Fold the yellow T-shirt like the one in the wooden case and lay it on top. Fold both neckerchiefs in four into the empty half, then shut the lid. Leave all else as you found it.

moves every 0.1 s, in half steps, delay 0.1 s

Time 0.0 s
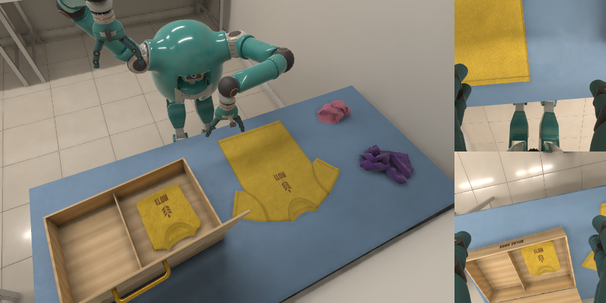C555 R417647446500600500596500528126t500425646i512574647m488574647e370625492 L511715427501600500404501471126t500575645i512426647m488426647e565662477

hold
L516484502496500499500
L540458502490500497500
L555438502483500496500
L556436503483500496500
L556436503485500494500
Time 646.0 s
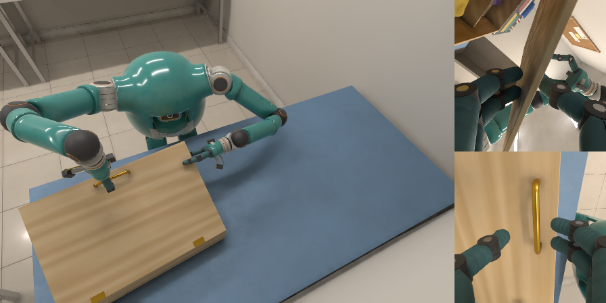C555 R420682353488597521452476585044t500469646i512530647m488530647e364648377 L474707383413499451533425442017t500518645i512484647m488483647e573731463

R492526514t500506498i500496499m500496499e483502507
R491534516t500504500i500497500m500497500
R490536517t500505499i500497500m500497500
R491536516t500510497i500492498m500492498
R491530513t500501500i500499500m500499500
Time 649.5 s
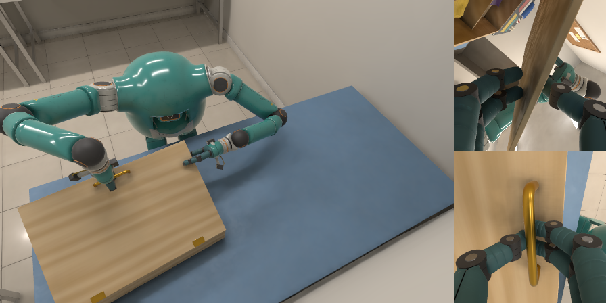C555 R417695357488597521453476585000t500495642i512503644m488503643e358651378 L474707383413500451533425442016t500518645i512484647m488484646e573731463

L513494507t500504500e496510512
Rm500492496 L516494509t500506500i500494500m500494500e494516515
Rt500516492i500492497m500491496 L517496510t500504500i500496500m500496500e493518517
L532496518t500505500i500494500m500494500e487532532
Ri500491496 L548498529t500504500e472554549
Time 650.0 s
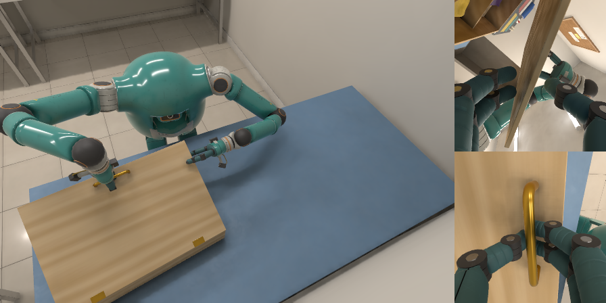C555 R417695357488597521453476585000t500495643i512503644m488503644e358651378 L478706385413500451533425442032t500525645i512476647m488476647e572735468

Rt500516491i500490495 L556500535t500505500i500495500m500496500e451578548
Rm500490495 L553500533t500503500i500497500m500497500e437584533
L532500520e455554515
R502500501 L502500501500500500500
hold
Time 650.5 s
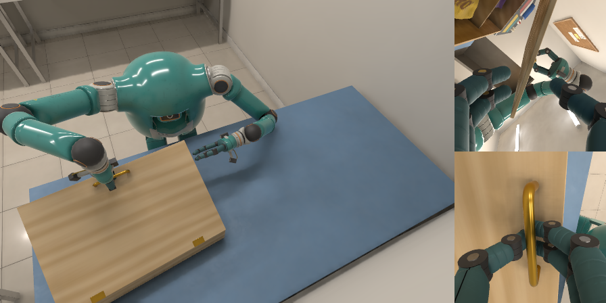C555 R417694357488597521452476585000t500495643i512502644m488502644e358651378 L486706389413501450532425442042t500530645i512471647m488471647e566745475

hold
hold
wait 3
R500500503 L503498502
R499504504498500499500 L505498503t500501500
R498508506 L505496506
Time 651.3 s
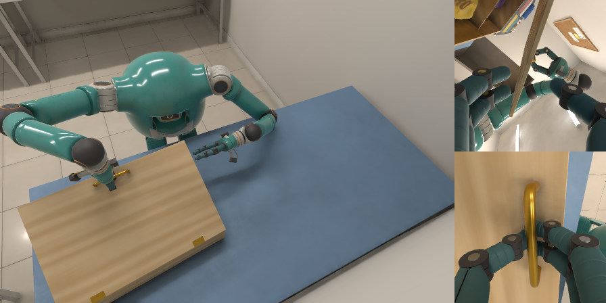C555 R417695357488597521452476585000t500496643i512502644m488502644e357651378 L487705390413501450532425443042t500530645i512471647m488471647e566745475

R498512506497500498500 L505494506i500499500m500499500
R497516508 L507492507
R497520508497500498500t500515492 L509492509t500501500
R496524509497500498500 L510492510e497504505
R496524509495500497500 L510492510i500499500m500499500e492510504
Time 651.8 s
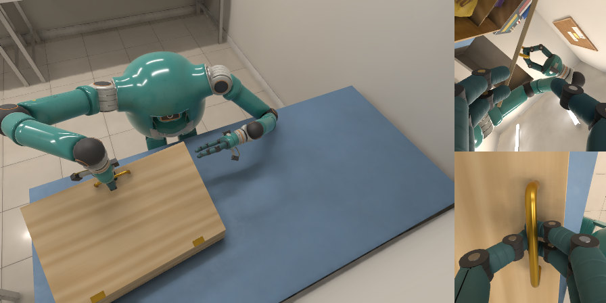C555 R416700359490598518452479585000t500497643i512503644m488502644e354653379 L489703392413501450532425443044t500531645i512470647m488470647e566745477

R495526511494500498500i500490495 L510490510e490512503
R493528513494500498500 L513490509t500501500i500498500m500499500e489514502
R502500501500500500500 L502500501500500500500i500499500m500499500
hold
Ri500489495
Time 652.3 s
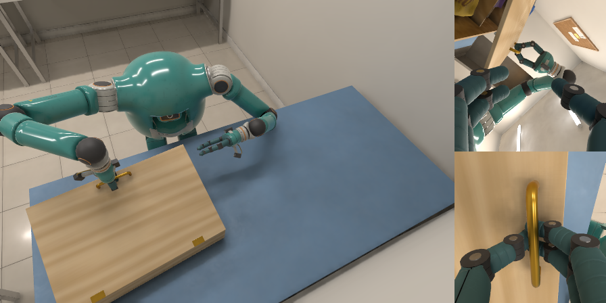C555 R415704361491598515452482586000t500498643i512503644m488503644e351654380 L490702393413502450531424443046t500532645i512469647m488469647e566745477

R501496498
L501500498
Rm500489495
L501500498524500515500
L501500498562500537500e519474511
Rt500515492 L503500500584498550500
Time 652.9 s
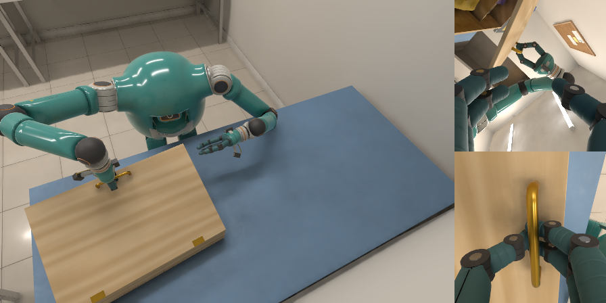C555 R415704360491598515452482586000t500498643i512503644m488503644e351654380 L491702393413502450540442429046t500532645i512469647m488469647e568742478

L500500500590498552500e530456517
Rt500515491 L500500500568500539500
Ri500488494 L500500500530500519500
L500500500
L500500500500500500500
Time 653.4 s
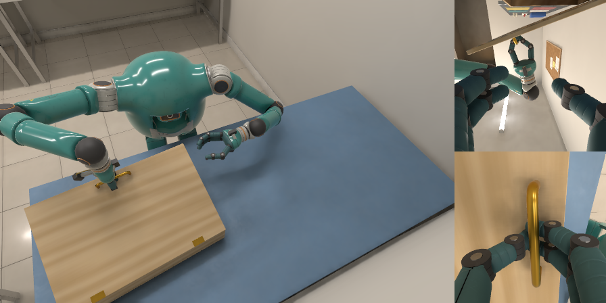C555 R415704360491598515452482586000t500498643i512503645m488503644e351654380 L491702393413501450550494413046t500532645i512469647m488469647e572736480

hold
L500500500e515476506
Le531446512
Le536430516
Le531430512
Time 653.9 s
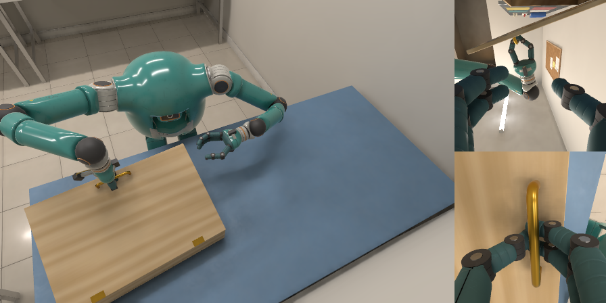C555 R415704360491598515452482586000t500498643i512503645m488503644e351654380 L491702393413502450550494413046t500532645i512469647m488469647e577727482

Le524436507
Le520444507
Le515446503
Le513450502
Le510454500
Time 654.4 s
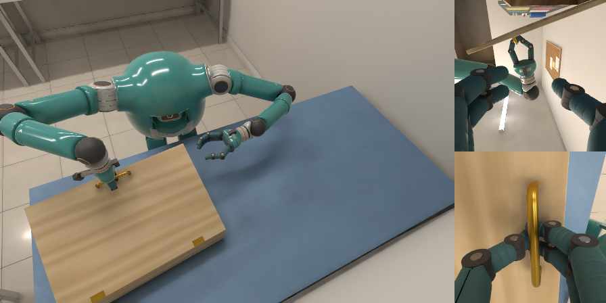C555 R415704360491598515452482586000t500498643i512503645m488503644e351654380 L491702393413502450550494413046t500532645i512469647m488469647e582711484

Le507458500
L500498500
Le503486500
hold
L500500500
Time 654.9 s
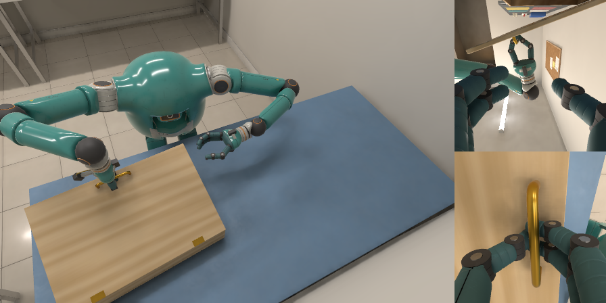C555 R415704361491598515452482586000t500498643i512503645m488503644e351654380 L491702393413502450550494413046t500532645i512469647m488469647e584704484

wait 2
R502500501
R500504503498500499500
R498510506
R497514508497500498500
R497516508497500498500
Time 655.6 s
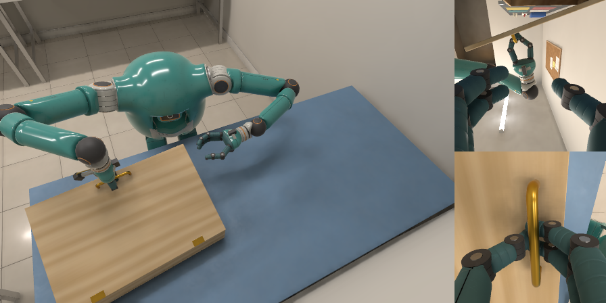C555 R415706361492599514452484586000t500498643i512503644m488503644e350655381 L491702393413502450550494413046t500532645i512469647m488469647e584704484

R497518510497498498500
R496522512494498498500
R495526511494500498500
R496528509495500497500
R496528509495500497500
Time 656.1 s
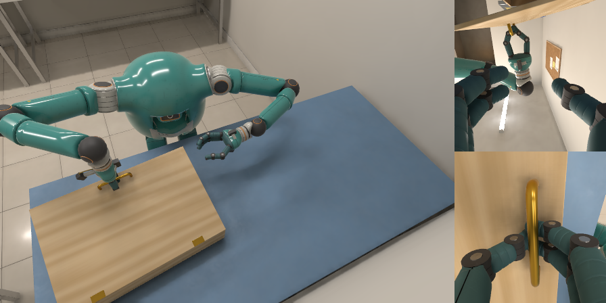C555 R414712363494599510451489586000t500498643i512503644m488503644e346657382 L491702393413502450550494413046t500532645i512469647m488469647e584704484

R496528509495500497500
R496530509495500497500
R496530509495500497500
R497528508494500498500
R497526508494500498500
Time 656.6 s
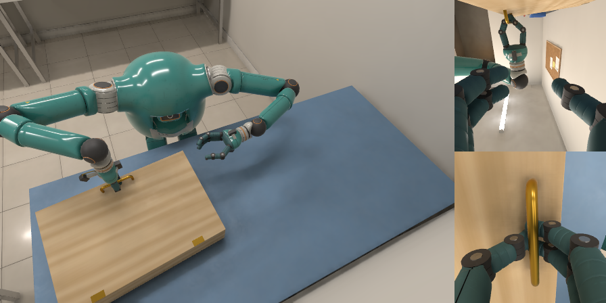C555 R413721365497600505451495587000t500498643i512503644m488503644e342660384 L491702393413502450550494413046t500532645i512469647m488469647e584704484

R497524505495500497500e490502507
R497520505497500498500e494500505
R499518504497500498500
R498516503
R498510503498500499500
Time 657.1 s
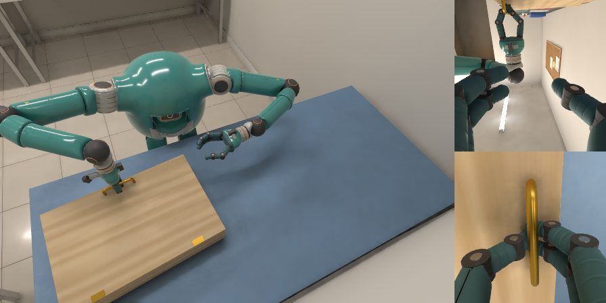C555 R412727366499600501451499587000t500498643i512503644m488503644e340661385 L491702393413501450550494413046t500532645i512469647m488469647e583704484

R499504502
R499500502
hold
hold
R499500502t500518489i500486493m500486493
R499502502t500522485i500483491m500483491
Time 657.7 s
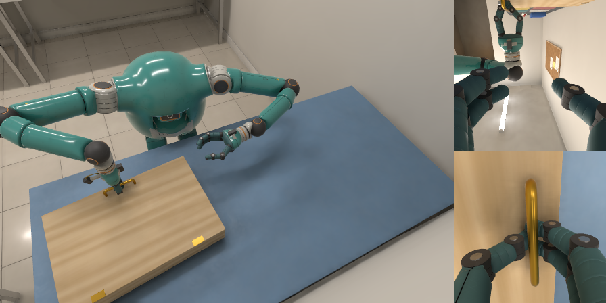C555 R412729366500600500451500587000t500498643i512503644m488502644e340662385 L491702393413501450550494413046t500532645i512469647m488469647e583704484

R499502502i500483490
R500502500t500516490i500488494m500488494
Rt500503499i500498500m500499500
R499500502t500491502i500508502m500508502
Rt500491502i500508502m500508502
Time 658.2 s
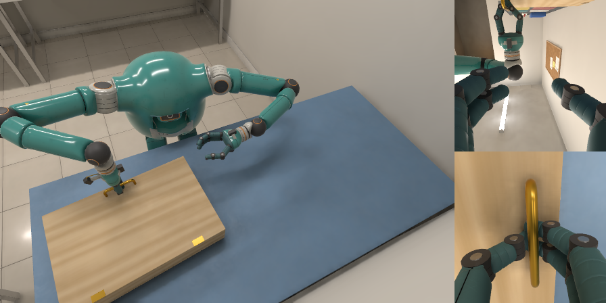C555 R412730366500600500451500587000t500497644i512503645m488503645e340662385 L491702393413501450550494413046t500532645i512469647m488469647e583704484

R500500500i500507501
Rt500496501m500504501
Rt500495500i500505500m500505500
Rt500496500
Rm500503500
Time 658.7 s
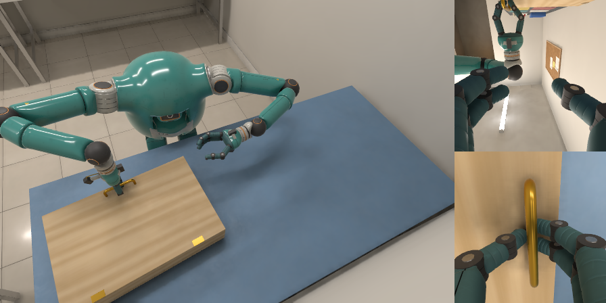C555 R412730367500600500451500587008t500487645i512512646m488511646e340662385 L491702393413501450550494413046t500532645i512469647m488469647e583704484

hold
Rt500497500i500504500m500504500
hold
hold
hold
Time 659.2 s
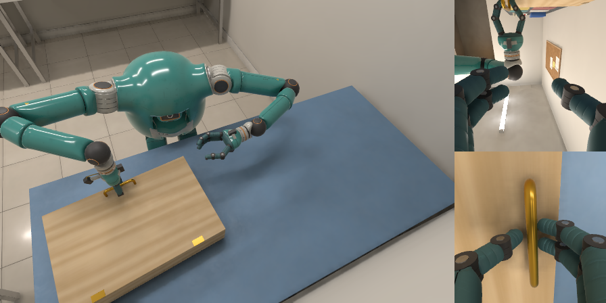C555 R412730367500600500451500587017t500483645i512517646m488517646e340662385 L491702393413501450550494413046t500532645i512469647m488469647e583704484

Rt500496500i500503500m500503500
hold
hold
hold
Rt500497500i500504500m500504500
hold
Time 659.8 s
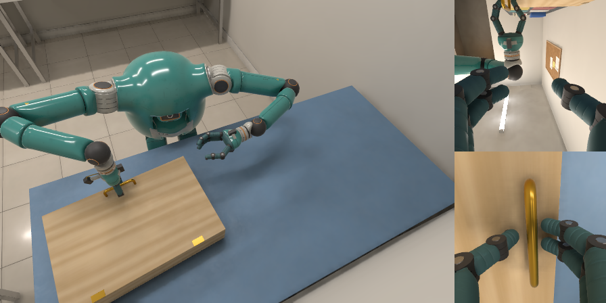C555 R412730367500600500451500587025t500478645i512520646m488520646e340662385 L491702393413501450550494413046t500532645i512469647m488469647e583704484

hold
hold
Rt500496500i500503500m500503500
hold
hold
hold
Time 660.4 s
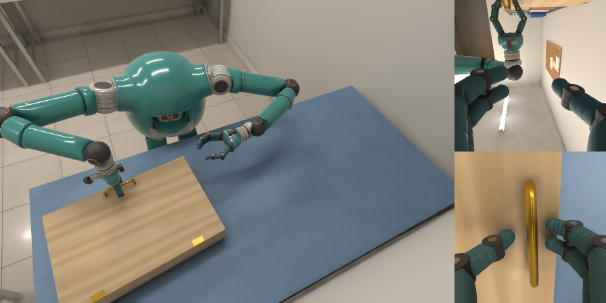C555 R412730367500600500451500587035t500473645i512525646m488525646e340662385 L491702393413501450550494413046t500532645i512469647m488469647e583704484

Rm500501500
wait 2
R500490500t500499500i500502500m500502500
R500480500t500496500i500505500m500505500
R500472500
R500464500t500496500i500504500m500504500
